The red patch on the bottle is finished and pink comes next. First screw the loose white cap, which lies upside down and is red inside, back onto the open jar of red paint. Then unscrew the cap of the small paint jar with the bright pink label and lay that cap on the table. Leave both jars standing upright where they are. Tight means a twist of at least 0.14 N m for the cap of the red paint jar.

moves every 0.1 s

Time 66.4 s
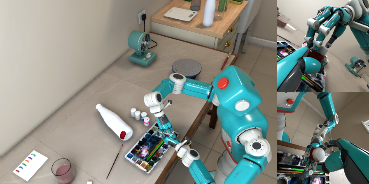C545 R516718402511599504543499410035t510508582i516553583m504553583r493527543l486525539e533697457 L518725411500492600600507500000t517461572i513442582m503473563r491437580l482437571e560726330

Rt506535491i498479494m499480492
Rt506538484i499479493m501480490
Rt505541477m501480490
Rt505541477i498481494m503483493
hold
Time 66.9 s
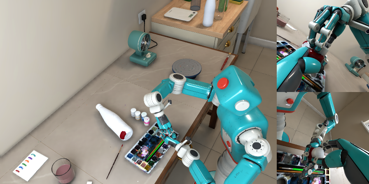C545 R516718402510599504542499409022t514515584i518547583m506547583r493527543l486525539e533697457 L518725411500492600600507500000t516461572i513442582m503473563r491437580l482437571e560726330

hold
Ri495480493m496481491
hold
hold
Rt505539477
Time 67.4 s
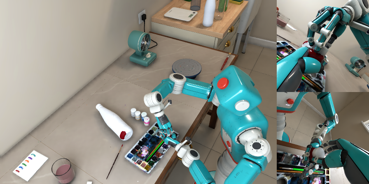C545 R516718403511599504543499410020t514516583i516548584m498544582r493527543l486525539e533697457 L518725411500492600600507500000t516461572i513442582m503473563r491437580l482437571e560726330

R502500500501502500500t505539478m504486493
R502499500502512501500m504486494e503494505
R502499500502523501500t504538478m504487494
R502500500503531501500
R501500500503535502500m504488495
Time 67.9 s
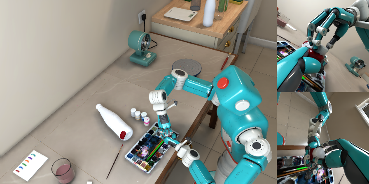C545 R517718403511599505509504401020t511516583i517548584m499545583r493527543l486525539e535695461 L518725411500492600600507500000t516461571i513442582m503473563r491437580l482437571e560726330

R501499500503534502500
R501499500502529501500
R501500499501518500500
hold
R500500500501502500500
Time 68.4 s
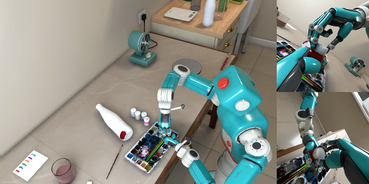C545 R517718403511599504476506403020t506517583i518548584m500547583r493527543l486525539e538692466 L518724411501491600600506500000t517460571i513442582m503473563r491437580l482437571e560726330

hold
hold
Rt514537479
Rt517537478
Rt519537478
hold
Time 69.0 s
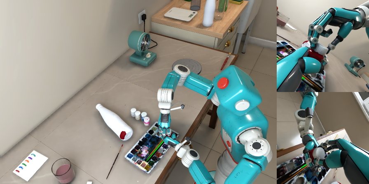C545 R517718403511599504475507403021t509517583i518548584m500547583r493527543l486525539e538692466 L518724411501491600600506500000t517460571i513442582m503473563r491437580l482437571e560726330

R501500499t515537478
Rt512538477i495478492m502488495
Rt511538477
hold
hold
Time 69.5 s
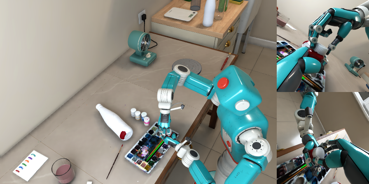C545 R516718403511599504476507403021t512516583i518548584m499546583r493527543l486525539e538692466 L518724411501491600600507500000t517460571i513442582m503473563r491437580l482437571e561726330

R501500500501509501500e502494500
R501500500502518501500
R501499499502522501500
R501499499502521501500
R500500500502514501500
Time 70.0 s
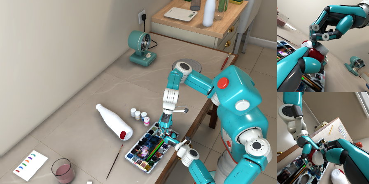C545 R517718402510599504448509415000t524548567i515539581m500542582r493527543l486525539e540688466 L518724412501492600600507499000t516461572i513442582m503474562r491437580l482437571e560726331

hold
Ri498489495
hold
Rt499504495i500498498m499504500
Ri502510499m498514500
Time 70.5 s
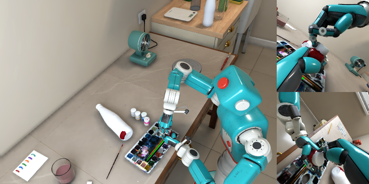C545 R517718402510599504446509416000t524553562i514539581m499543582r493527543l486525539e540688466 L518725412501492600600507500000t516461572i513442582m503474562r491437580l482437571e560726331

Rm500513499
Ri501510497m500514498
Ri500510496m500506499
Ri500512498m499501501
Ri500508502m501498502
